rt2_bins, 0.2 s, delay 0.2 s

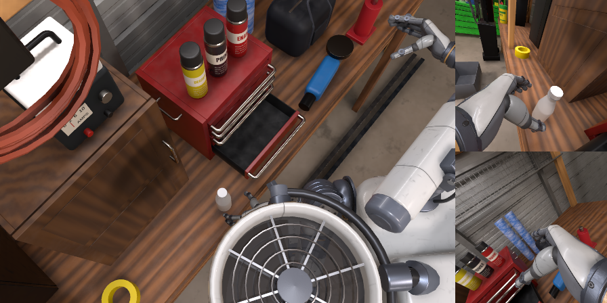R 508 -99 534, 19 93 -31, 98 -17 8, 96, tips 15 -12 123, 21 106 124, 4 106 125, -13 107 122, -28 104 102. L 168 374 144, 55 50 -67, 68 -73 1, 88, tips 15 5 124, 21 -98 125, 4 -98 125, -12 -99 122, -28 -97 106. Camera -136 392 1432, 36 0 -93, -9 -100 -3

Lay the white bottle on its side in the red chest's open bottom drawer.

0 128 128 128 128 128 128 0 128 128 128 128 128 128 128 128 128 128 128 128 128 128 128 135 136 117 128 128 128 66 128 125 128 128 132 128 128 131 128 128 131 128 128 133 129
